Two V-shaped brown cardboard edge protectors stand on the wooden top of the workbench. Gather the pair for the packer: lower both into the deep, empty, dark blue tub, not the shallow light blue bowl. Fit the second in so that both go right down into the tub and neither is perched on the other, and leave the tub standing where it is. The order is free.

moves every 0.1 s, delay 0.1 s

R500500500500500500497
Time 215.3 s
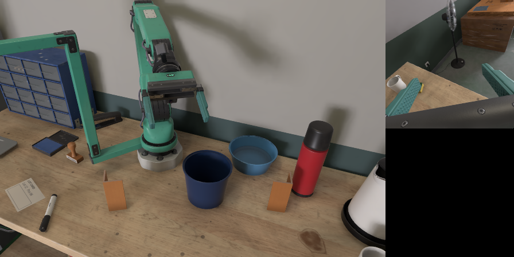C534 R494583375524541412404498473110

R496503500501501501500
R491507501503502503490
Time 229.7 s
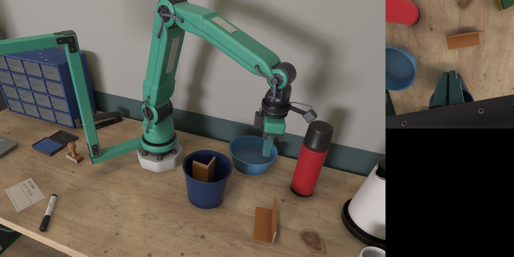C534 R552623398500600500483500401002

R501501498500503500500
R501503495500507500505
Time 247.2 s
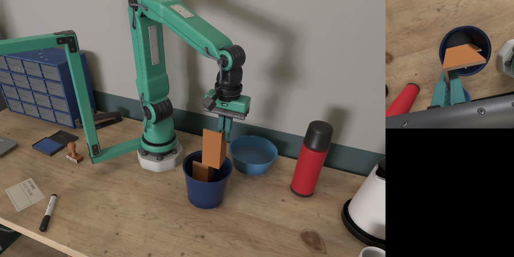C534 R522616408500600499410501544005

R499500501501501501500
hold
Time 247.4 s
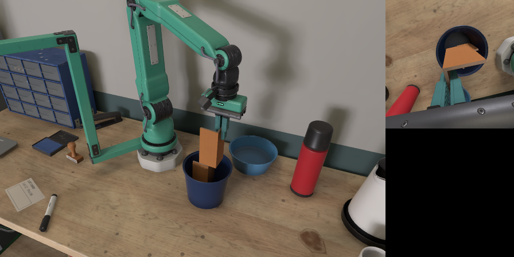C534 R521616408500600500411501546005

hold
R500507500500500500500
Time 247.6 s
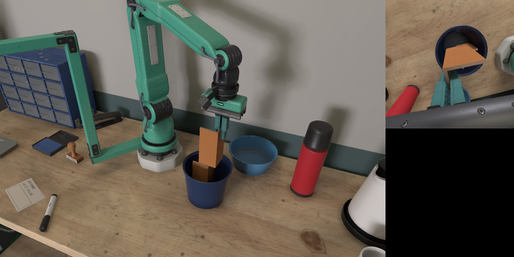C534 R521616409500600500412500547005

R500516499
R500530499
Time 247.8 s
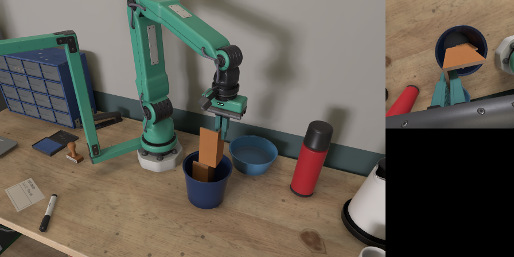C534 R521617409500600500412500547005

R500541499
R500549500
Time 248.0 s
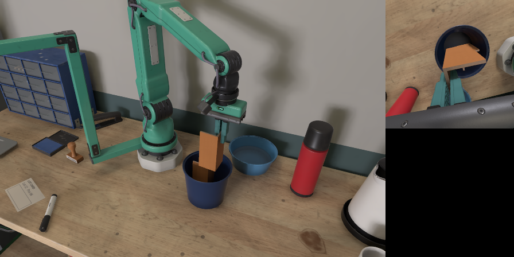C534 R521621408500600500412500547005

R500553500
R500553500
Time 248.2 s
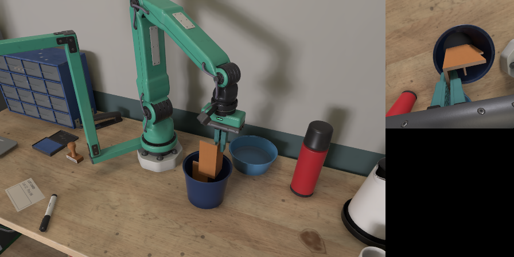C534 R521630408500600500412500547005

R500551501
R500544501
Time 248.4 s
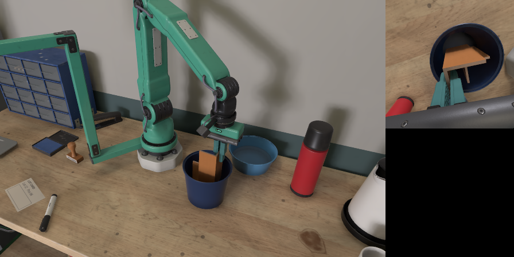C534 R521639408500600500412500547005

R500535500
R500524500
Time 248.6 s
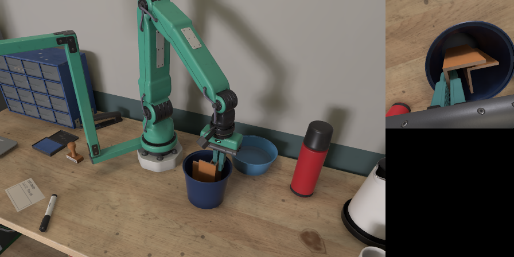C534 R521647408500600500412499547005

R500516500
R500509500
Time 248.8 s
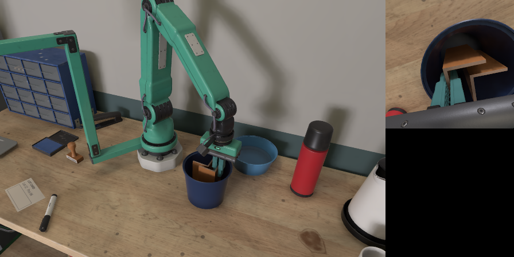C534 R521652408500600500412500547005

hold
hold
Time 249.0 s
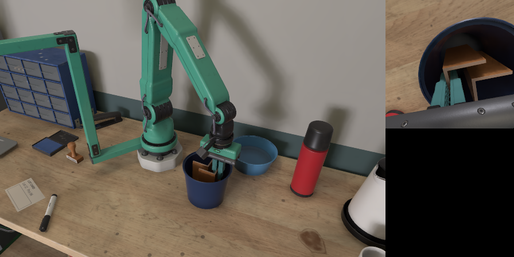C534 R521654408500600500412500547005

hold
R500500500500500500512
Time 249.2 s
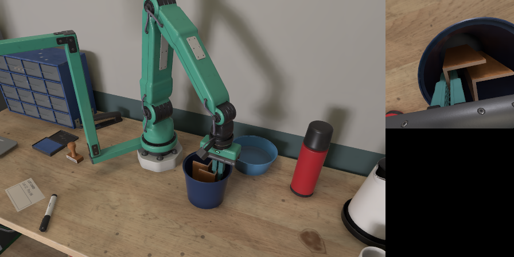C534 R521655408500600500412500547005

hold
hold
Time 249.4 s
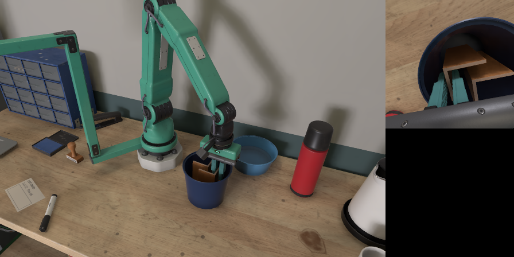C534 R521655408500600500412500547017

hold
R500498500
R500490500
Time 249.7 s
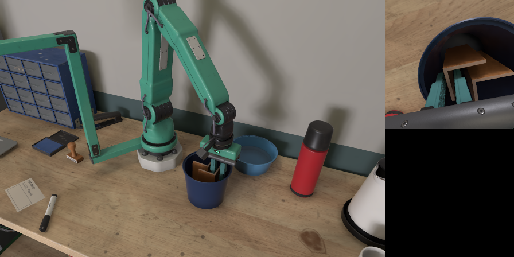C534 R521655408500600500412500547017

R500479500
R500463499498500498503
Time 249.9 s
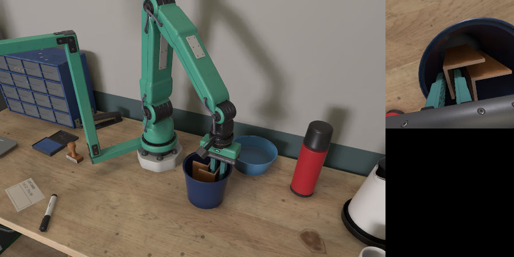C534 R521653408500600500412500547017

R501450499496500496509
R502450498492500492500
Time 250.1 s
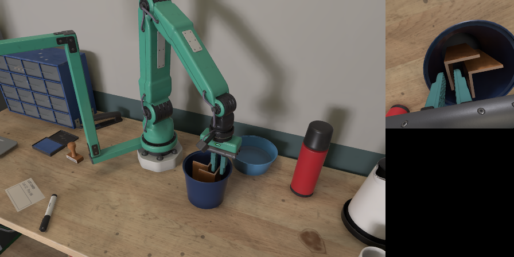C534 R521646408501600499412501547018

R503457497487500488507
R504467496484500485500
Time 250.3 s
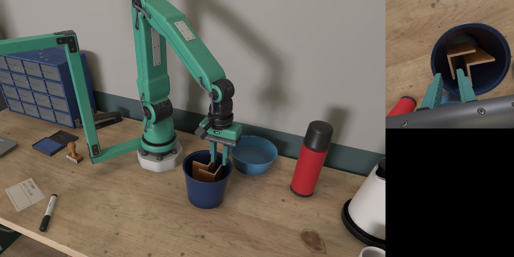C534 R522637408506600494412508547033

R504473496483500484508
R504478496483500484500
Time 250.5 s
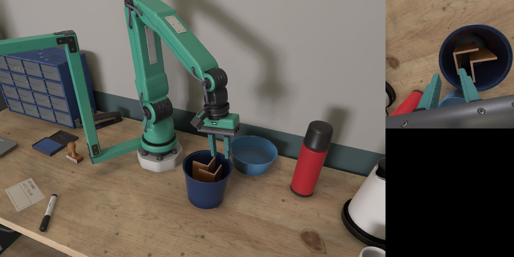C534 R522632407515597484413521545041

R504479496483500484506
R504480496483500484500
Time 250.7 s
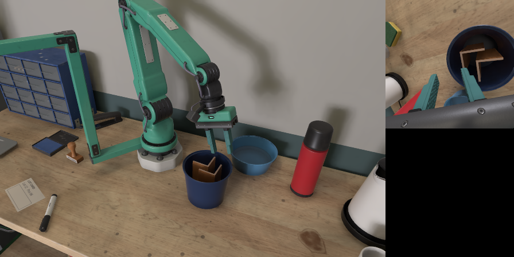C534 R523628406525593474416534542047

R503481496484500485503
R503485497487500487500
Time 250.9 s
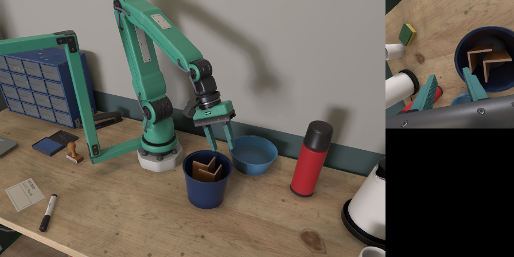C534 R524624406534587465420546538050

R502488498490500491500
R501493499494500495500
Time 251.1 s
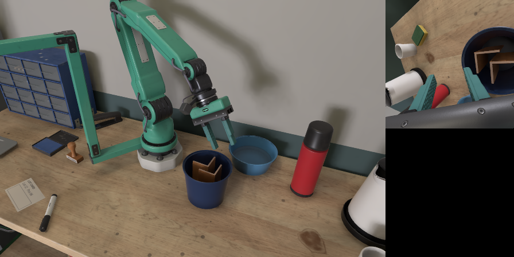C534 R524622405540582458424555534050

hold
hold
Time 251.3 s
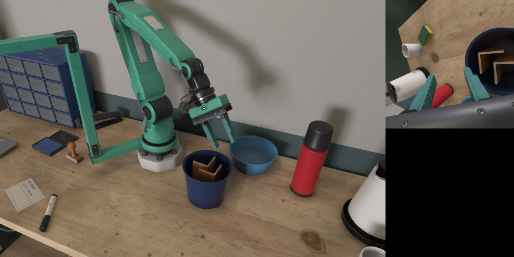C534 R524620405543579456425558532050

hold
hold
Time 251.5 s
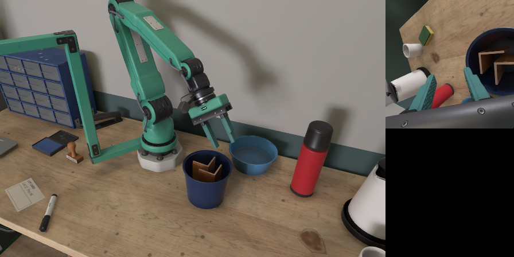C534 R524620405543579456425558532050

hold
hold
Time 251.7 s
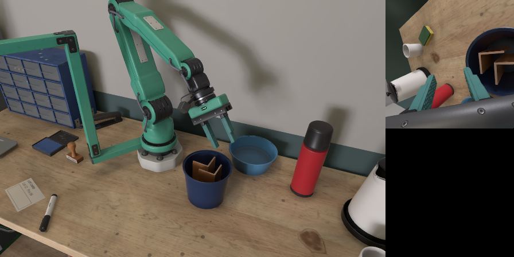C534 R524620405543579456425558532050

hold
hold
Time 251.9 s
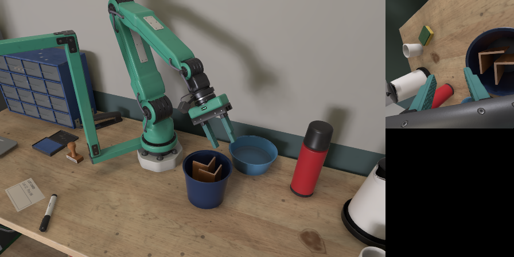C534 R524620405543579456425558532050

hold
hold
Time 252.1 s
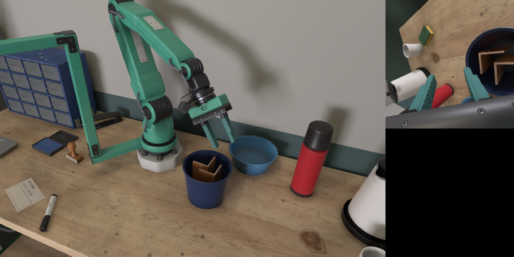C534 R524620405543579456425558532050

done
